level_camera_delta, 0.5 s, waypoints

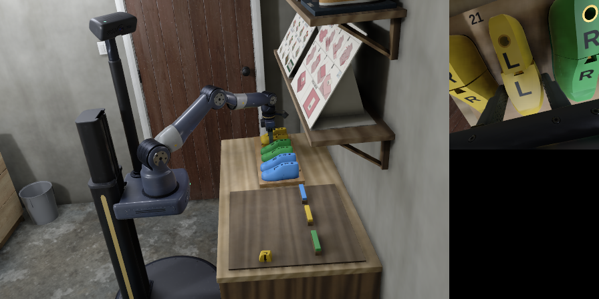R 142 948 1928, 1 100 0, 0 0 -100, 53. Base. Camera 1005, -5 45 89, 99 10 0

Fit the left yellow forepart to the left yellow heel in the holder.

R499520500500500500490 B500500500
